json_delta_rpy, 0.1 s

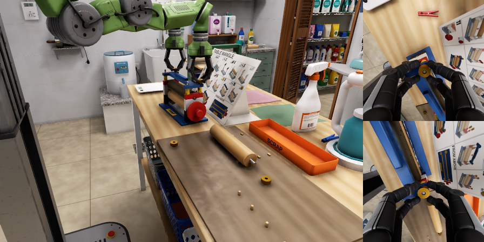R 584 14 194, 0 0 -100, 96 -28 0, 13, tips 19 -14 147, 18 15 147, -18 15 147, -18 -15 146. L 573 265 194, 0 0 -100, 91 -42 0, 14, tips 19 15 146, 18 -15 147, -18 -14 147, -18 15 146. Base. Camera 140 -877 443, 34 85 -40, 92 -38 -1

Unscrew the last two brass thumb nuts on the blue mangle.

{"right": {"position": {"x": -0.4, "y": -0.7, "z": -0.5}, "rotation": {"roll": 0.1, "pitch": -0.1, "yaw": -12.1}, "grip": 0.11}, "left": {"position": {"x": -0.5, "y": -0.2, "z": 0.0}, "rotation": {"roll": 0.2, "pitch": 0.4, "yaw": -11.6}}}
